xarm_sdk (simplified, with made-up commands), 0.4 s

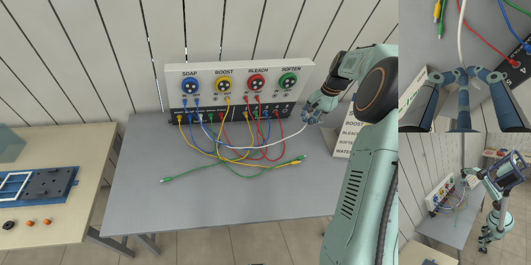R 531 -310 149, 5 -3 -100, 100 0 5, 1, tips 0 -8 147, 11 7 148, -6 1 147. Base. Head -6 49. Camera 50 202 676, 66 -7 -75, -10 -99 0
arm.set_servo_cartesian([530.5, -309.7, 149.5, 177.1, 1.5, 90.1])
arm.set_gripper_position(7)
arm.move_thumb(0.0, -7.6, 146.5)
arm.move_index(10.6, 6.5, 147.5)
arm.move_middle(-5.5, 1.1, 147.4)
base.move(0.0, 0.0, 0.0)
head.move(-5.8, 48.8)

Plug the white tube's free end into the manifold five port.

arm.set_servo_cartesian([579.0, -310.0, 88.7, 176.0, 1.7, 106.5])
arm.set_gripper_position(33)
arm.move_thumb(0.0, 6.0, 138.3)
arm.move_index(-9.2, -5.4, 135.0)
arm.move_middle(13.3, -8.2, 133.9)
